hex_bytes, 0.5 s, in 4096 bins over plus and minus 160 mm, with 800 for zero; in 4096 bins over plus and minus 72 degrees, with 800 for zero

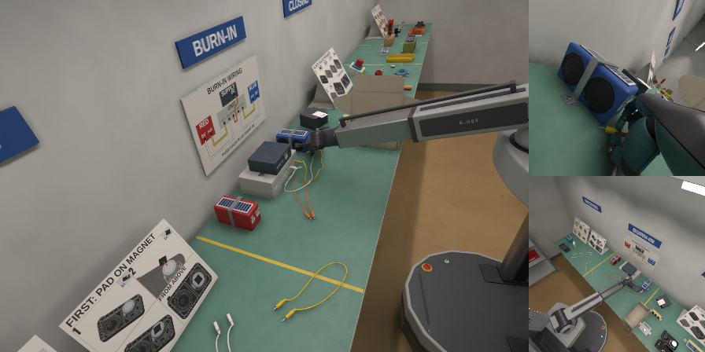R 120 779 1245, -8 95 29, 12 -28 95, 0, tips 17 37 105, 20 56 103, 7 32 76, -8 28 69, -16 29 60. Base. Camera 785, -9 58 81, 99 15 0

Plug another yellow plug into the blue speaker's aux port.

7AB7F4743800800800FFF80080E7F58008008008008077D18038007DD7EF8187D9800800800
